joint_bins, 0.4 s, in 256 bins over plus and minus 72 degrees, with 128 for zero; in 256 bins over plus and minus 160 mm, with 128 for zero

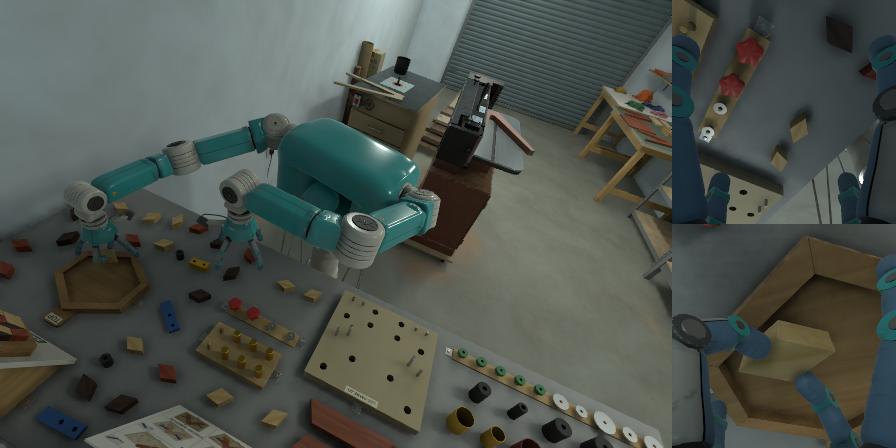R joints 64 43 -42 46 -115 93 147, 600 -403 56, 0 -1 -100, 74 67 0, 27, tips 0 -20 111, 77 0 121, 0 20 111, -77 0 121. L joints 103 19 -75 80 -78 90 -8, 417 -45 210, 0 0 -100, 0 -100 0, 126, tips 0 73 123, 73 0 123, 0 -73 123, -73 0 123. Torso joints 475. Base. Camera 833 408 893, -68 -33 -66, -57 80 19

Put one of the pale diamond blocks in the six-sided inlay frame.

127 127 127 125 128 126 126 25 128 128 128 128 128 128 128 128 128 128 128 128 128 128 128 128 128 128 128 255 128 128 128 128 128 128 128 128 128 128 128 128 128 128 128 128
